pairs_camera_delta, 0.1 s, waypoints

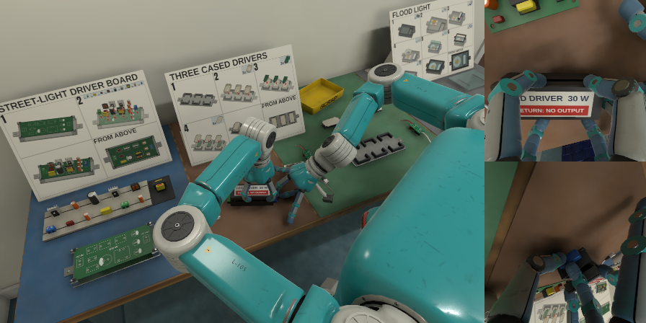R 111 97 857, -61 58 53, -78 -33 -53, 5, tips 0 -8 123, 93 0 111, 0 10 124, -93 0 111. L 46 82 839, 5 68 73, 71 -54 45, 62, tips 0 37 122, 38 0 123, 0 -38 123, -39 0 123. Base. Camera 713, -5 -68 -73

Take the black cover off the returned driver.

R: position x=+0 y=+2 z=+2 rotation rx=+0.2 ry=+0.9 rz=+0.0 grip=-2 index index_x=+2 index_y=+0 index_z=-2 middle middle_x=+0 middle_y=-3 middle_z=-1 ring ring_x=-3 ring_y=+0 ring_z=-3 | L: position x=-1 y=-5 z=-7 rotation rx=+0.1 ry=+0.2 rz=-0.2 grip=-14 thumb thumb_x=+0 thumb_y=-34 thumb_z=-16 index index_x=-47 index_y=+0 index_z=-27 middle middle_x=+0 middle_y=+47 middle_z=-27 ring ring_x=+47 ring_y=+0 ring_z=-27 | base forward=-1 left=+0 turn_left=+0.1
